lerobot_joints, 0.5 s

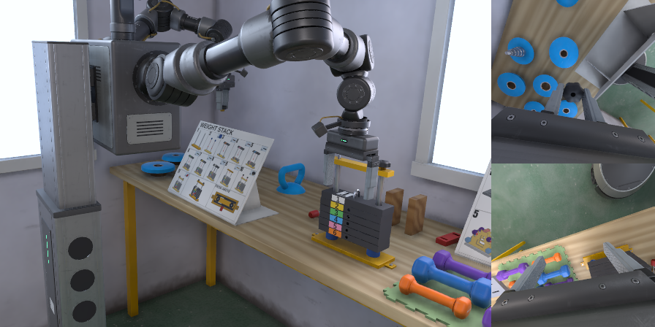R joints -13 109 8 117 -76 14 122, 353 -550 1015, 0 0 -100, 0 100 0, 110. L joints 127 31 -130 95 -68 30 -93, 553 300 1080, 0 0 -100, -88 -47 1, 35. Torso joints 743. Base. Camera -393 -1207 1308, 56 79 -25, 82 -57 3
{"right_j1.pos": -13.3, "right_j2.pos": 109.1, "right_j3.pos": 7.8, "right_j4.pos": 116.7, "right_j5.pos": -76.0, "right_j6.pos": 13.8, "right_j7.pos": 121.9, "right_grip.pos": 100, "left_j1.pos": 127.0, "left_j2.pos": 30.6, "left_j3.pos": -129.7, "left_j4.pos": 95.5, "left_j5.pos": -68.2, "left_j6.pos": 29.7, "left_j7.pos": -92.7, "left_grip.pos": 32, "t1.pos": 743.0, "forward.pos": 0.0, "left.pos": 0.0, "turn_left.pos": 0.0}

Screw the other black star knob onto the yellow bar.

{"right_j1.pos": -13.3, "right_j2.pos": 109.1, "right_j3.pos": 7.8, "right_j4.pos": 116.7, "right_j5.pos": -76.0, "right_j6.pos": 13.8, "right_j7.pos": 121.9, "right_grip.pos": 100, "left_j1.pos": 125.7, "left_j2.pos": 23.9, "left_j3.pos": -130.7, "left_j4.pos": 87.7, "left_j5.pos": -66.9, "left_j6.pos": 33.1, "left_j7.pos": -131.7, "left_grip.pos": 23, "t1.pos": 742.9, "forward.pos": 0.0, "left.pos": 0.0, "turn_left.pos": 0.0}
